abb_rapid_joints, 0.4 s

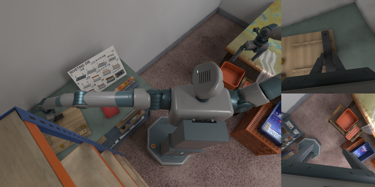R joints -13 137 4 121 -52 59 -153, 452 -412 314, 0 0 -100, 0 -100 0, 128. L joints 40 92 -122 30 152 -46 48, 24 1061 36, -21 30 -93, 83 56 0, 36. Torso joints 753. Base. Camera -273 287 1253, 42 4 -91, 4 -100 -3
T_ROB_R: MoveAbsJ [-13.0,137.3,4.0,120.6,-52.0,58.8,-152.9], vmax, fine, tool0;
T_ROB_R: g_MoveTo 128.0;
T_ROB_L: MoveAbsJ [40.3,92.4,-121.8,30.5,152.0,-45.7,48.2], vmax, fine, tool0;
T_ROB_L: g_MoveTo 35.6;
Set_torso [753.3];
Set_base [0.0,0.0,0.0];

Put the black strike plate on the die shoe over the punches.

T_ROB_R: MoveAbsJ [-13.0,137.2,3.9,120.5,-52.1,58.8,-153.0], vmax, fine, tool0;
T_ROB_L: MoveAbsJ [40.3,98.6,-108.4,36.4,135.2,-48.3,54.3], vmax, fine, tool0;
T_ROB_L: g_MoveTo 25.5;
Set_base [-0.2,0.2,0.0];
